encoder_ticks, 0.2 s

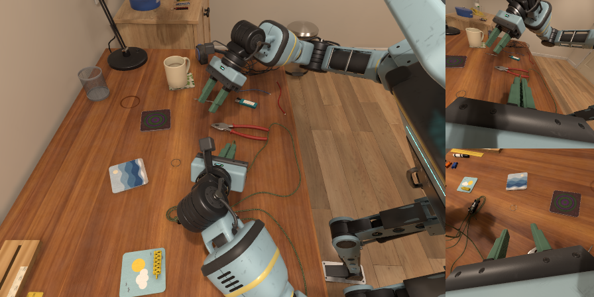R joints 87 53 -33 104 -106 77 0, 615 -281 142, 52 41 -75, 61 -80 -2, 46. L joints 92 10 -44 78 -75 72 -53, 549 -91 161, -22 -92 -32, -97 23 1, 3. Torso joints 287. Camera 548 349 667, 3 -66 -75, -100 -4 -1
3036,2646,1668,3234,846,2923,2044,46,3099,2160,1545,2939,1192,2864,1440,3,287

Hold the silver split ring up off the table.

3113,2558,1592,3155,786,3010,2089,46,3108,2167,1602,2882,1274,2921,1378,5,287
